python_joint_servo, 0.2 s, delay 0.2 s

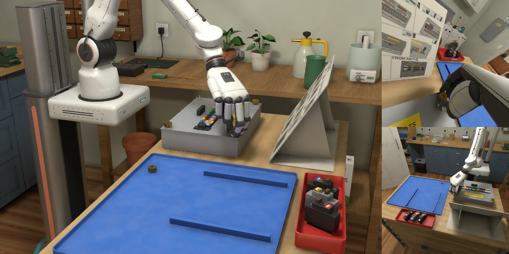R joints 9 18 116 -64 30 76, 630 -158 94, -1 0 -100, 70 -71 0, 18, tips 21 45 176, 34 85 178, 9 84 177, -14 57 91, -30 56 82. Torso joints 578. Base. Camera 950 -1407 599, -32 87 -36, 94 34 -2
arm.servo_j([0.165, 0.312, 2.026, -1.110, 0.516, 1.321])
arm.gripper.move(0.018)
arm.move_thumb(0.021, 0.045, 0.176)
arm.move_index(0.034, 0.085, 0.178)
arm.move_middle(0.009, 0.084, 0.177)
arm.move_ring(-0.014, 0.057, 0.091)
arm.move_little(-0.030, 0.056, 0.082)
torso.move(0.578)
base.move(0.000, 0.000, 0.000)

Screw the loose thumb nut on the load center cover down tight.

arm.servo_j([0.056, 0.454, 1.810, -1.126, 1.079, 1.607])
arm.gripper.move(0.003)
arm.move_thumb(0.022, 0.056, 0.173)
arm.move_index(0.033, 0.080, 0.176)
arm.move_middle(0.009, 0.079, 0.175)
arm.move_ring(-0.014, 0.057, 0.085)
arm.move_little(-0.029, 0.057, 0.076)
